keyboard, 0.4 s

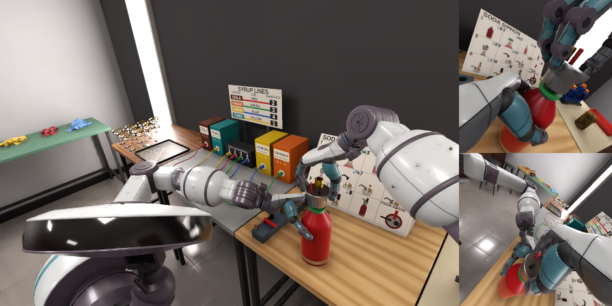R 213 448 622, 0 100 1, -72 -1 70, 65, tips 20 12 154, 30 98 155, 5 99 155. L 220 590 621, 56 49 -66, -76 -1 -65, 84, tips 21 -6 153, 30 -109 155, 6 -112 155. Base. Camera 1577, -5 43 90, 99 11 0

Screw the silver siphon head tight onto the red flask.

R> a1 w3 e36 j1 x15 L> x14
